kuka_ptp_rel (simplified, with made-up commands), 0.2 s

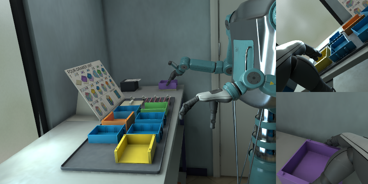R joints -6 30 24 104 -6 -70 106, 399 -608 845, 58 -13 -80, -22 -97 -1, 96, tips 18 -15 122, 23 112 121, 5 111 123. L joints -22 20 -5 141 -7 -51 24, 387 244 883, 42 0 -91, -91 0 -42, 96, tips 15 12 123, 21 -106 124, 4 -106 125. Torso joints 316. Base. Camera 550 993 1184, 5 -97 -23, -100 -2 -9

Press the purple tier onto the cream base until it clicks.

R: GRIP(95.9)
R: SET_thumb({thumb_x 2.1, thumb_y 9.8, thumb_z -1.0})
R: SET_index({index_x 0.9, index_y 7.0, index_z 0.0})
R: SET_middle({middle_x -1.2, middle_y 4.7, middle_z -1.0})
